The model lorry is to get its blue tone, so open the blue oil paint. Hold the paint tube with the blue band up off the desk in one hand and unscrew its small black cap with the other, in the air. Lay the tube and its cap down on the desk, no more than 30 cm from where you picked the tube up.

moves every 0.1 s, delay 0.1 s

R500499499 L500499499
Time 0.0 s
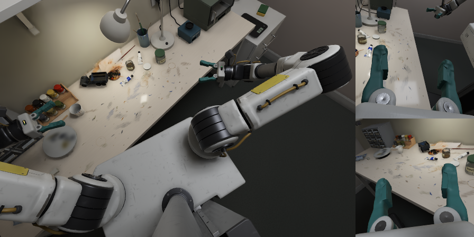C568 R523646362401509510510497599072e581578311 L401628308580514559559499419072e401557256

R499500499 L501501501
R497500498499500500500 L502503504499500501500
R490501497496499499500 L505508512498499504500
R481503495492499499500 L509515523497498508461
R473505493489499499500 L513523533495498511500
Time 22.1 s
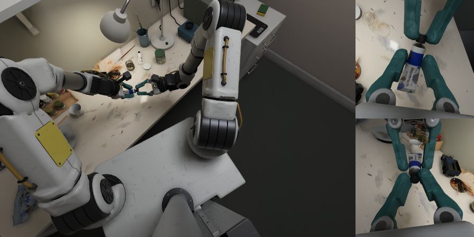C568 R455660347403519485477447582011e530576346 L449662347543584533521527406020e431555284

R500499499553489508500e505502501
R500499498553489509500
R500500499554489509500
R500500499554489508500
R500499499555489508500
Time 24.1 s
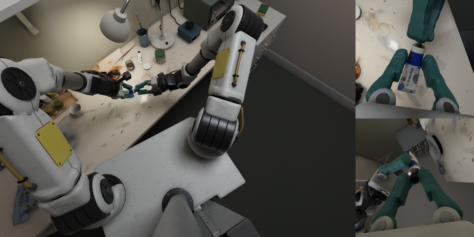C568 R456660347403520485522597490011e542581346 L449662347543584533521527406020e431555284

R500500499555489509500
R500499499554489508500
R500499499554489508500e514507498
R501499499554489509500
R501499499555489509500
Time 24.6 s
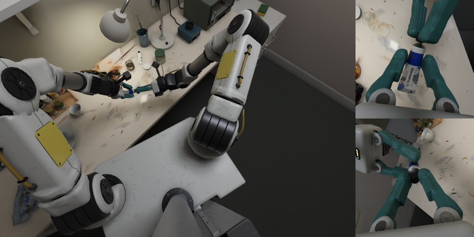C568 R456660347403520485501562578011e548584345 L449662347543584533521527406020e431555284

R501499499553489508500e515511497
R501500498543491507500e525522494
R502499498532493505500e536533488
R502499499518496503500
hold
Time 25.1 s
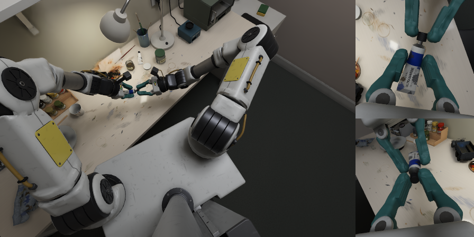C568 R456661347403520485481484597011e560595342 L449662347543584533520527406020e431555284

hold
R499499499
hold
R502498499e505504497
R505498499
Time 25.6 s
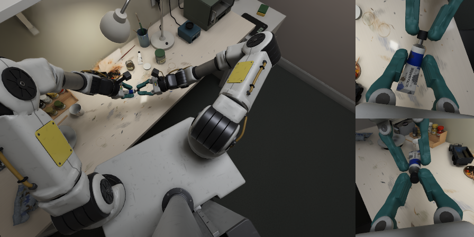C568 R457661347403520484480479596011e562597341 L449663347543584533521527406020e430555284

R507498500
R508498501e506497496 L499500499
R506499501500500499500e506500496 L497503499500499499500
R503502500501500497500e501496499 L495506499499498499500
R502507502502500492500e495488502 L492510498498497500500
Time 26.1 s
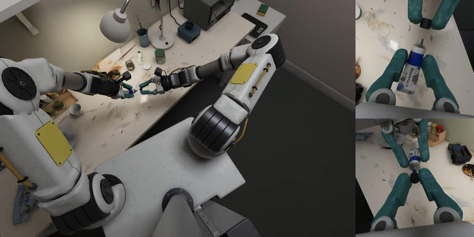C568 R460660348403520485480479596011e565597339 L449663347543584533521527406020e430555284

R503512504502500486500 L489514498497497500500
R505516505503500483500 L488516498497496499500
R505518505503500481500 L487517498497495499500
R506518506503500480500 L487516497497495500500
R506518506504500480500 L487516498497495500500
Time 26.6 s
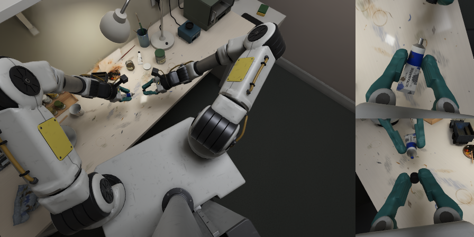C568 R462667351411542486475480595011e559588341 L443671347542585532528521406020e427560288

R506518506504500480500 L487516498497495499500
R506518506503500480500 L487517498497495499500
R506518506503500480500 L488517497496496500500
R507518506503500480500 L488517498496496500500
R507517506504500480500 L488516498497495500500
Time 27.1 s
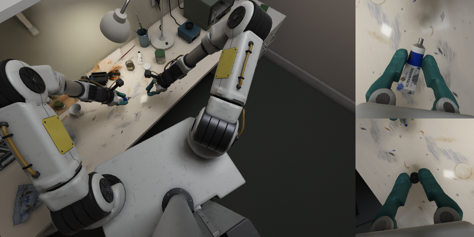C568 R465677354431572489469485594011e542575343 L437680346540587530536515408020e424567292

R507516506504500480500 L487516498497495500500
R507517506504500480500 L487516498497495499500
R507517506503500480500 L488517498497495499500
R508517506503500480500 L488516498497496500500
R508516506503500480500 L489515498497496500500
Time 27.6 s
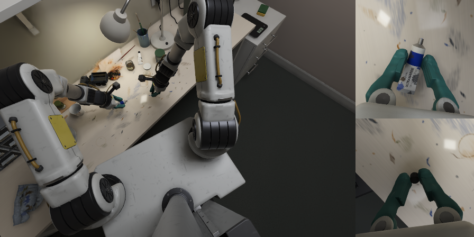C568 R469687358460591493465491593011e516568341 L430689346539588528544509411020e421574296

R508516506504500480500 L492514499498497500500
R508516505504499480500 L494512499499498500500
R507515504503499483500e450517477 L497509499
R505512503502500488500e463518482 L499507499500499500500
R504511501e477515490 L501506499
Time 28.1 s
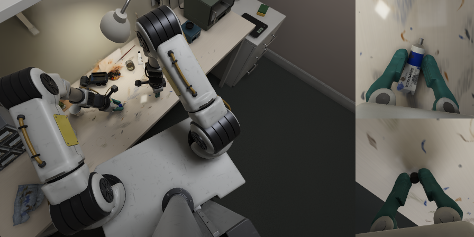C568 R473695362492600499463498593011e488572331 L427696345538589526548506412020e420580298

R502509500501500497500e489511497 L501504499
R501507499e496507501
R501505498500500500500e498506502 L500500499
R501503498 L500500499
R501501499
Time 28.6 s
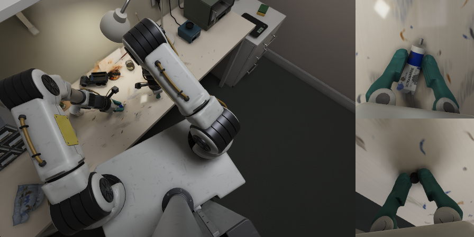C568 R473699362498600500463499593011e482577329 L427699345538589526548506413020e419582299

hold
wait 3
L502499500
hold
hold
hold
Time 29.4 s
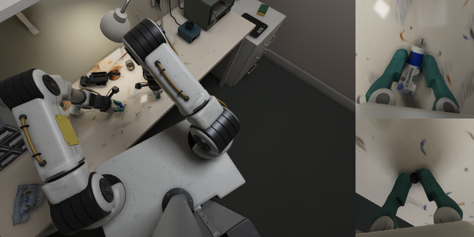C568 R474700362498600500463499593011e482577329 L427699346538589526548506413020e419582299

R501500500500500500533 L500499499500500500520
hold
hold
hold
R500500499
L501499499
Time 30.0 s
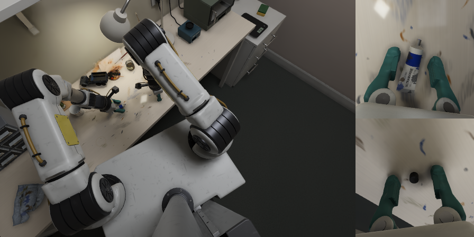C568 R474700362498600500463500593044e482577329 L427699345538589526548505413040e419582299

hold
hold
hold
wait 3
R501498499 L500497499
R501495499 L500494499
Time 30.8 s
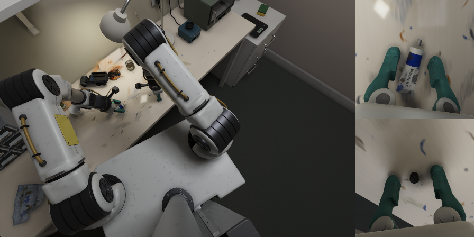C568 R474700362498600500463500593044e482577329 L427699345538589526548505413040e419582299

R500487499 L501487499
R501480499500500500528 L501481499500500500532
R503476498 L500477496
R507475496 L499474492
R516476491 L498475482
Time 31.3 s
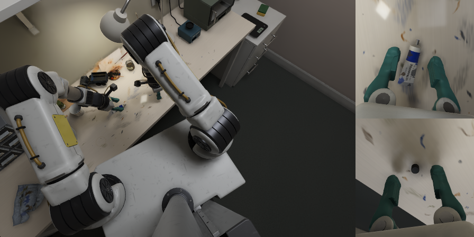C568 R474693362498600500463499593044e483572326 L427692345538589526548505413040e421576297

R525477485 L496477472
R530479483 L495480467
R529482483 L495482467
R521489488 L497488476
R512494493 L498494486
